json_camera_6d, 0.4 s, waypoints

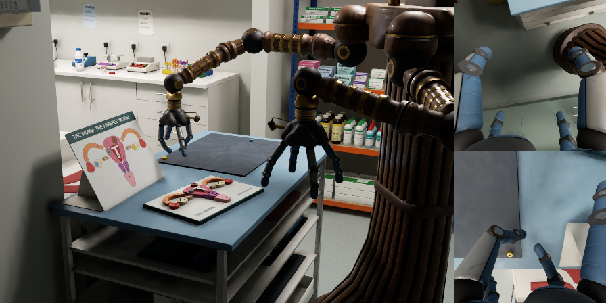R -222 -12 2425, 0 96 28, -94 10 -33, 30, tips 0 -25 178, 146 0 158, 0 24 179, -144 0 160. L 216 80 1626, -1 96 29, -16 -28 95, 195, tips 0 110 179, 110 0 179, 0 -110 179, -110 0 179. Base. Camera 774, 1 -96 -29
{"right": {"position": [-0.222, -0.012, 2.425], "rotation": [0.341, 0.264, -0.902, -0.940, 0.095, -0.327], "gripper": 0.030, "thumb": [0.000, -0.025, 0.178], "index": [0.146, 0.000, 0.158], "middle": [0.000, 0.024, 0.179], "ring": [-0.144, 0.000, 0.160]}, "left": {"position": [0.216, 0.080, 1.626], "rotation": [-0.987, 0.035, -0.154, -0.158, -0.283, 0.946], "gripper": 0.195, "thumb": [0.000, 0.110, 0.179], "index": [0.110, 0.000, 0.179], "middle": [0.000, -0.110, 0.179], "ring": [-0.110, 0.000, 0.179]}, "base": [0.000, 0.000, 0.000]}

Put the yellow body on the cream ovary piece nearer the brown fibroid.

{"right": {"position": [-0.296, -0.023, 2.537], "rotation": [0.326, 0.274, -0.905, -0.945, 0.088, -0.314], "gripper": 0.031, "thumb": [0.000, -0.025, 0.178], "index": [0.146, 0.000, 0.158], "middle": [0.000, 0.024, 0.179], "ring": [-0.146, 0.000, 0.157]}, "left": {"position": [0.215, 0.080, 1.626], "rotation": [-0.987, 0.036, -0.154, -0.158, -0.283, 0.946], "gripper": 0.195, "thumb": [0.000, 0.110, 0.179], "index": [0.110, 0.000, 0.179], "middle": [0.000, -0.110, 0.179], "ring": [-0.110, 0.000, 0.179]}, "base": [0.000, 0.000, 0.000]}
